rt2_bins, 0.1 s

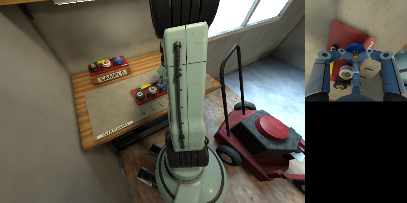R 175 -360 56, 0 0 -100, -73 69 0, 15, tips 0 -17 133, 13 7 133, -13 8 133. Base. Camera 10 144 574, 26 -54 -80, -90 -44 0

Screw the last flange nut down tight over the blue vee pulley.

0 128 128 128 128 129 119 254 128 126 130 132 130 131 124 130 130 128 128 128
